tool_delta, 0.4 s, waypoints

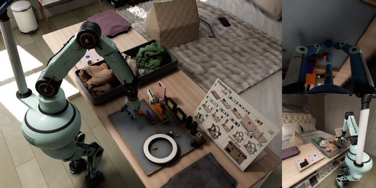R -54 1250 980, 0 100 1, -28 -1 96, 31, tips 0 -24 146, 20 12 147, -21 12 147. Base. Camera 2098, 0 74 67, 100 1 0

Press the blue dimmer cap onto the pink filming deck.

R504499524500500501501t500500500i499500500m500500500
